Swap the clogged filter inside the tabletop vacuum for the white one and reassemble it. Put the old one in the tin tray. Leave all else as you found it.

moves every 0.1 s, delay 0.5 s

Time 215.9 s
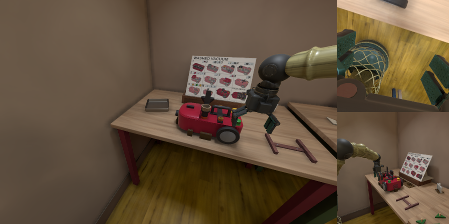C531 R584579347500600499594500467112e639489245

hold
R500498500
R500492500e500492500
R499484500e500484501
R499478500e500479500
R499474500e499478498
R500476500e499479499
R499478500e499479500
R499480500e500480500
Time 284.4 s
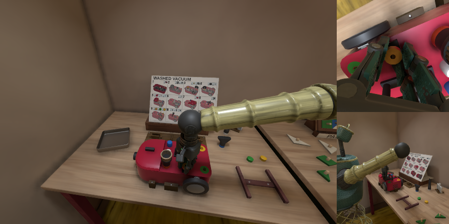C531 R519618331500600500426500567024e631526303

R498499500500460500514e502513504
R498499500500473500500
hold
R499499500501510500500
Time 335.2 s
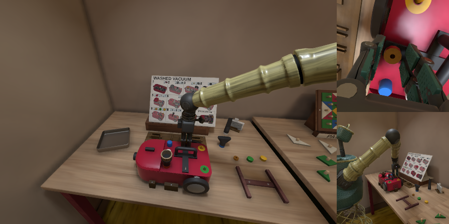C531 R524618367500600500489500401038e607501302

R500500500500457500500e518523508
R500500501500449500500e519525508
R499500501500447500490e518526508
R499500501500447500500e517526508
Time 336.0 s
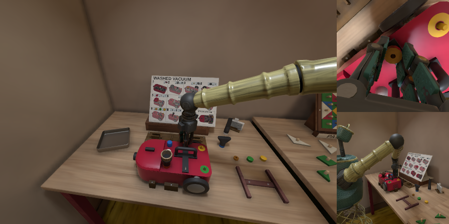C531 R524618367500600500566500425025e616513306

R499501501500446500500e508520506
R499501501501447500500e508522506
R499501501500448500500e507520505
R498501501500448500500e505518505
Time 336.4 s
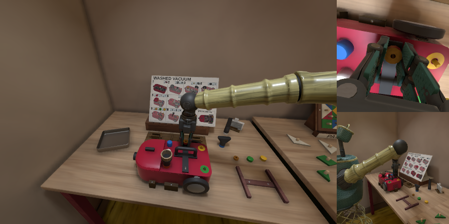C531 R524617367500600499600500496025e622524308

R498501501501449500500e505518505
R498501501501449500500e505516504
R498501501500449500500e504516504
R498501501500449500500e504517504
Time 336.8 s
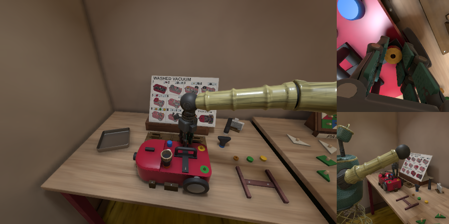C531 R524618367500600499578501562025e625530310

R498501501501450500500e503515504
R498500501501449500500e503513503
R498500501500449500500e503514503
R498499501500449500500e502513503
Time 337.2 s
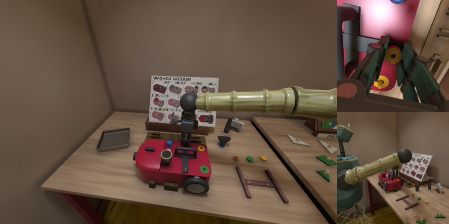C531 R524618367500600499512501599025e628537312

R498499501501449500500e502513503
R498499501501449500500e502513503
R498498501500449500500e501512503
R498498501501449500500e501511502
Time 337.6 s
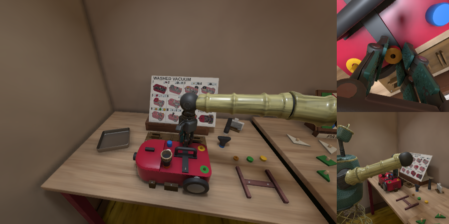C531 R524618367500600499439501580025e630544313

R498497501501451500500e501510502
R498497501500457500500
R499497501500467500500e501506501
R499499500501483500500
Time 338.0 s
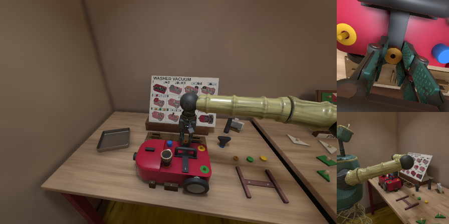C531 R524618367500600499401500514025e631550314

R500500500500495500500
hold
hold
R506495500500503500500
